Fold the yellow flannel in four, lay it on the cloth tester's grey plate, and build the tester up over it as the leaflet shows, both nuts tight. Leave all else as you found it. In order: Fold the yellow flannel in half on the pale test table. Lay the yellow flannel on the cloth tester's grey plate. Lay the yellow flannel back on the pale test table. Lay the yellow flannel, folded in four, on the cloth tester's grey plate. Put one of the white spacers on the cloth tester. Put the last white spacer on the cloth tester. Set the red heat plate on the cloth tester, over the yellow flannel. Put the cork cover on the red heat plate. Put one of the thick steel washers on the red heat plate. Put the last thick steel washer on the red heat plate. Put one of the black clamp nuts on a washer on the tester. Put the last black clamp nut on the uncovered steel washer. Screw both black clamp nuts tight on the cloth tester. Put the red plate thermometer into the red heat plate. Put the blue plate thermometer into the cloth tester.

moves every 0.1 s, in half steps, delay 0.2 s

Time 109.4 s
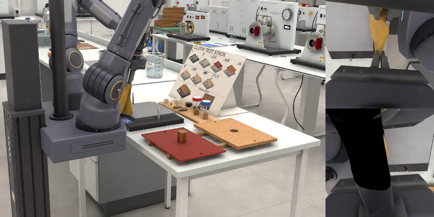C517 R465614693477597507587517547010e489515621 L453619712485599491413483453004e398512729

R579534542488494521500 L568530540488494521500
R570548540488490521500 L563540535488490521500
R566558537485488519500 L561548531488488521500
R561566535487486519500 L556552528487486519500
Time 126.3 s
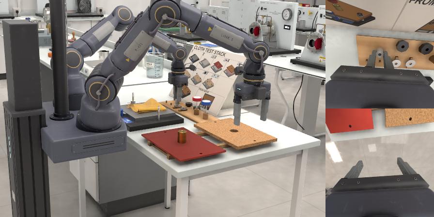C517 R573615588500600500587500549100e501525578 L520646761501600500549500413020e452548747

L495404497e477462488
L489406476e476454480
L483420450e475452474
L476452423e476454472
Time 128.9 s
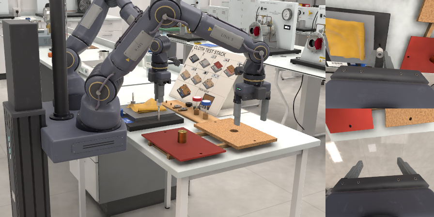C517 R573615588500600500587500549100e501525578 L498627687501600500549500413020e444521720

hold
L498502500
L498506500
L498508500
L498510500
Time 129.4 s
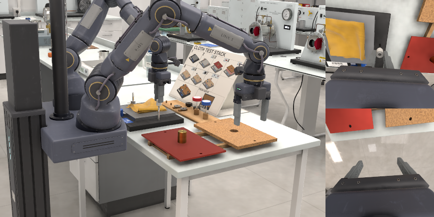C517 R573615588500600500587500549100e501525578 L498627687501600500549500413020e444521720

L498510500
L498510500
L496510501
L496510501
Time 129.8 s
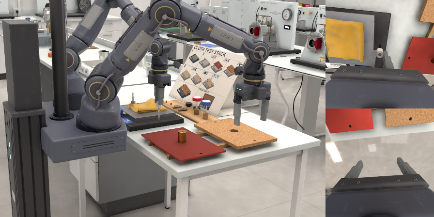C517 R573615588500600500587500549100e501525578 L498629687501600500549500413020e446521720

L498510500
L498510500
L498510500
L498510500
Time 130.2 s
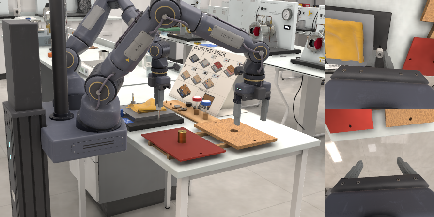C517 R573615588500600500587500549100e501525578 L498632687500600500549500413020e447522720

L498508500
hold
hold
hold
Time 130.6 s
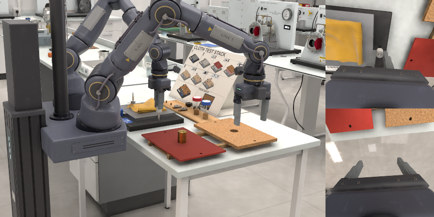C517 R573615588500600500587500549100e501525578 L498634687500600500549500413020e449523719

L496512501
L496526501
L498534500
L498532500
L498524500
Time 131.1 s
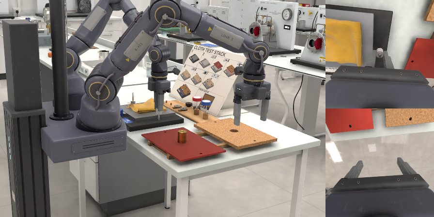C517 R573615588500600500587500549100e501525578 L498637687501600500549500413020e450524719

L496516501500500500510
L496508501
L498502500
hold
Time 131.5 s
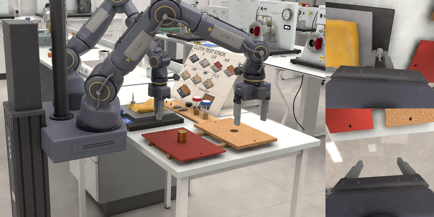C517 R573615588500600500587500549100e501525578 L498643687500600500549500413020e454527718

hold
hold
L498494500
L496476501
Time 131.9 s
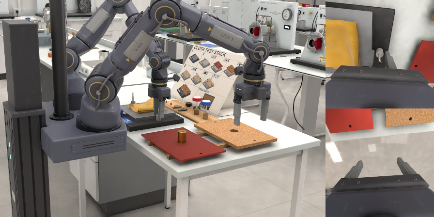C517 R573615588500600500587500549100e501525578 L498643687500600500549500413030e454527718

L498454498500500500518
L503434483
L511426461
L522446433
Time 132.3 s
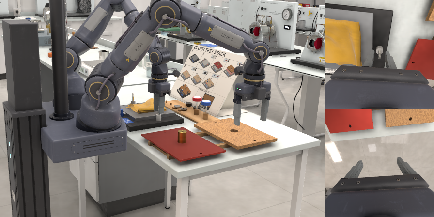C517 R573615588500600500587500549100e501525578 L498636687500600500549500413030e451525719

L528476411e533510457
L531494403e546520451
L533496402
L532496400
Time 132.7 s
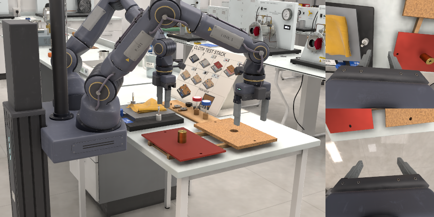C517 R573615588500600500587500549100e501525578 L503627671500600501549501413048e452523712

L532498400
L532498400
L531500405
L531504403
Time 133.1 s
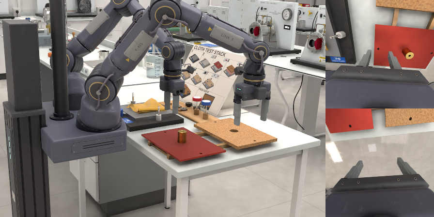C517 R573615588500600500587500549100e501525578 L511627649500600501549501413048e461528698

L530508409
L522512431
L514514455
L506508479498500498500
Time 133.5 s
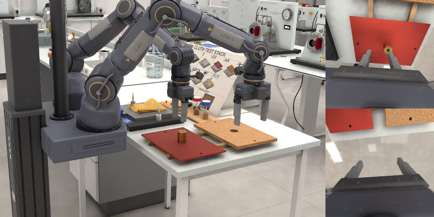C517 R573615588500600500587500549100e501525578 L518628629500600501549501413048e468536682

hold
hold
L500516498e510514500
L501534496e515524495
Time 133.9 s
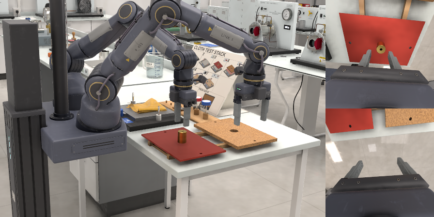C517 R573615588500600500587500549100e501525578 L519630625500600500549500413048e470540677

L501552496e517530491
L500558500e516530489
L498550500e515526491
L496534501
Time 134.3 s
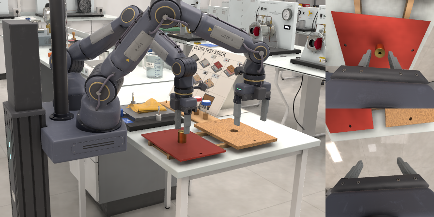C517 R573615588500600500587500549100e501525578 L520638624500600500549500413048e472544676

L496516501
hold
hold
L498498502500500500468
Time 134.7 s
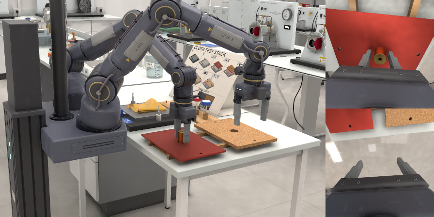C517 R573615588500600500587500549100e501525578 L519645624500600500549500413048e474547675

hold
L498498500
hold
hold
hold
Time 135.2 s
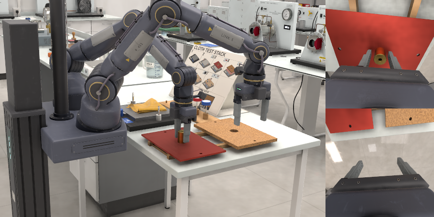C517 R573615588500600500587500549100e501525578 L520645624500600500549500413040e474547675

L498494500
L498474500
L498446500
L496410503
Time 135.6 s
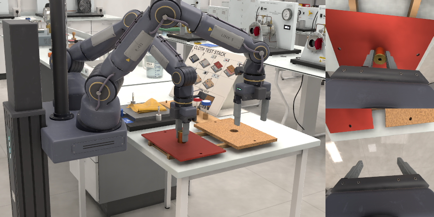C517 R573615588500600500587500549100e501525578 L520645624500600500549500413032e474547675

L494390509
L483406538
L468438569
L460468593e468452577
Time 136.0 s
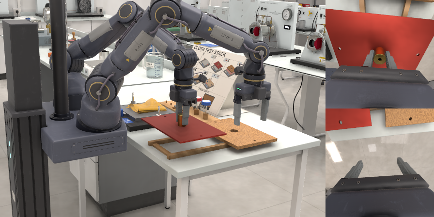C517 R573615588500600500587500549100e501525578 L519627626500600500549500413032e470540678

L455484600e466460580
L454494604
L454494602
L454494604
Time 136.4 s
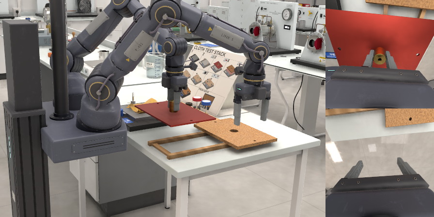C517 R573615588500600500587500549100e501525578 L511622646500600500549499413032e462528694

L455494606
L454494602
L454494602
L454494602e444486559
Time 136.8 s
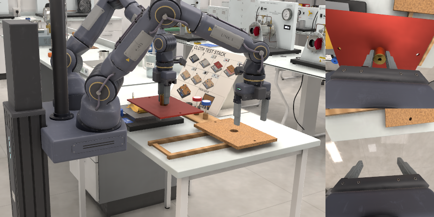C517 R573615588500600500587500549100e501525578 L502622668500600500549499413032e451521709

L456494602
L456494602
L456494602
L455496600
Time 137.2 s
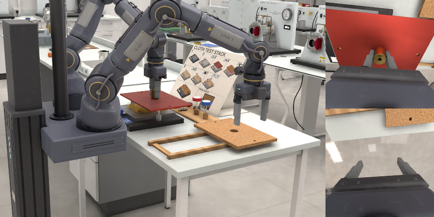C517 R573615588500600500587500549100e501525578 L492622690500600500549499413032e438518721

L458498593
L468512567
L482524536
L494518511
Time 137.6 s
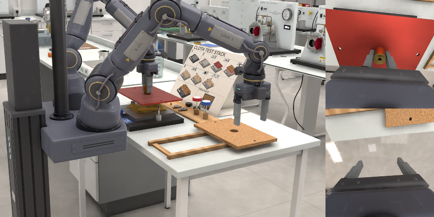C517 R573615588500600500587500549100e501525578 L484623711500600500549500413032e425516729

hold
hold
hold
hold
hold
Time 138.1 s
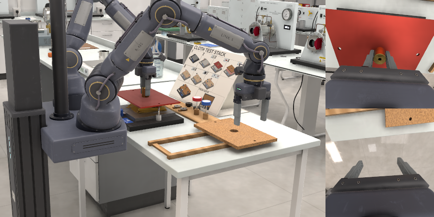C517 R573615588500600500587500549100e501525578 L483627714500600500549500413032e425517730

L498494498
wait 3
L498496500
L498500500
L498502500
L498504498
L498504498
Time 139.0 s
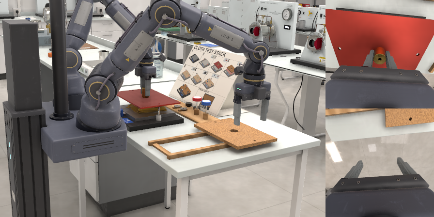C517 R573615588500600500587500549100e501525578 L483627714500600500549500413032e426517730

L498502498
L498502500
L498502500
L498504500
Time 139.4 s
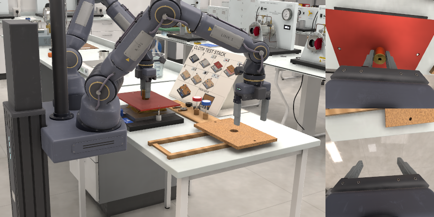C517 R573615588500600500587500549100e501525578 L483629714500600500549500413032e428517731

L498502500
L496500501
hold
hold
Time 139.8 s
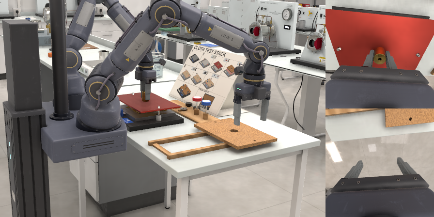C517 R573615588500600500587500549100e501525578 L483631714500600500549500413032e429518731

hold
L500496500
L500500500
L498504498
L498504498
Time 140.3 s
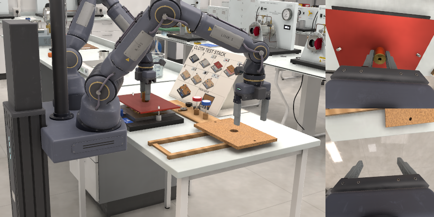C517 R573615588500600500587500549100e501525578 L483632714500600500549500413032e429518731

L496506501
L498494500
hold
hold
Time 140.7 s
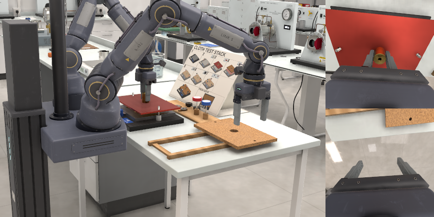C517 R573615588500600500587500549100e501525578 L483633714500600500549500413032e430519731

hold
hold
hold
hold
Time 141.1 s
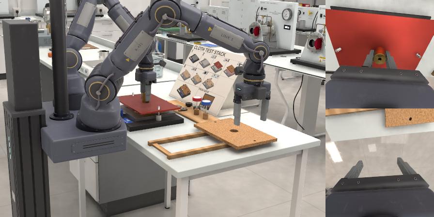C517 R573615588500600500587500549100e501525578 L483633714500600500549500413032e430519731

L496494499
L494496499498500500500
L494498501
L498500500
L498502500
L498502500
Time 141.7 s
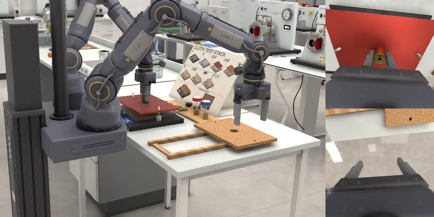C517 R573615588500600500587500549100e501525578 L482633714500600499549499413032e430519731

L498504500
L498504498
L498504498
L498502500
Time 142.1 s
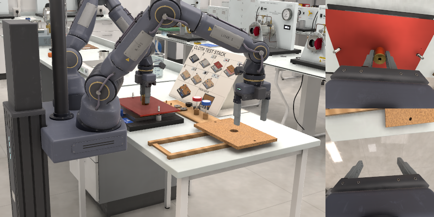C517 R573615588500600500587500549100e501525578 L483636714500600499549499413032e432519732

L498504500
L498504500
hold
hold
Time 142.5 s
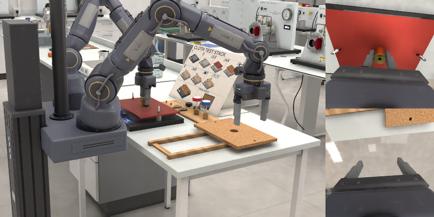C517 R573615588500600500587500549100e501525578 L483637714500600500549500413032e433520732

L498494500500500500500
hold
hold
hold
hold
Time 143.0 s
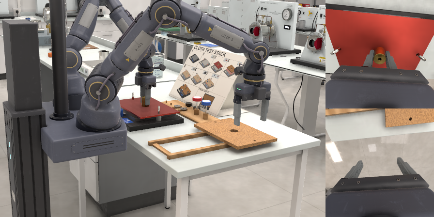C517 R573615588500600500587500549100e501525578 L483637714500600500549500413032e433520731

L498500500500500500518
hold
hold
hold
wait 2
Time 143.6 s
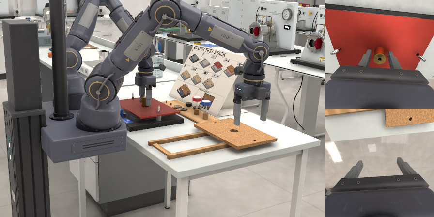C517 R573615588500600500587500549100e501525578 L483637714500600500549500413050e433520731

R504494511 L498488500
R514490530 L496466501
R527496556 L508446497498506498540
R539508578 L524434489498518498540
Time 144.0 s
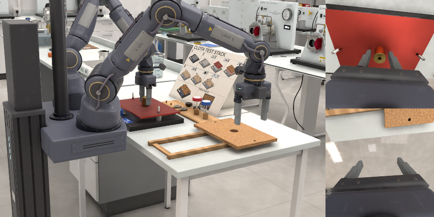C517 R574615589500600500587500549100e501525578 L483636714500600500549500413050e433520731

R545522589 L544446484500528500540
R547534591 L555474480500536500540
R544544585 L559496477500538500540
R539552576 L559500479500538500534
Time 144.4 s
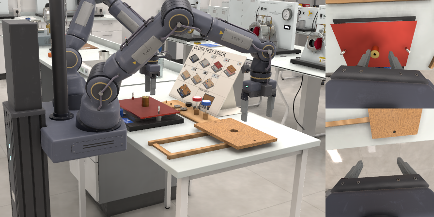C517 R583618606500600500587500549100e510531585 L490624711500600499535499407059e429518730

R527552556 L557498479500538500500
R511550528 L557498479500540498500
R501534504 L555498478500540498500
R498514498 L555498478500540498500
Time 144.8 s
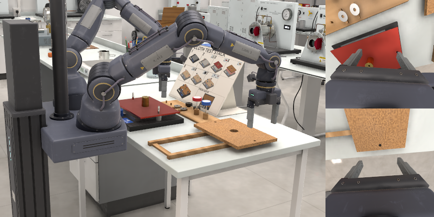C517 R591629620499600500587501549100e521541594 L503624706499600499507499400100e440523731

L555500480502538500500
L554500482502538500500
L555498480500540498500
L555498480500540498500
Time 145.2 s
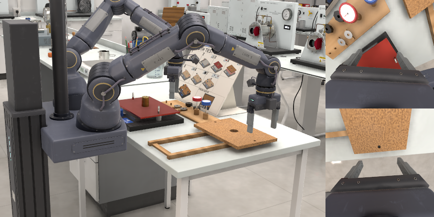C517 R591633620500600500587500549100e523543595 L515624702499600500478500403100e450529729

L555498480500538498500
L555500480500538500500
L555500480500538500500
L555498480500538498500
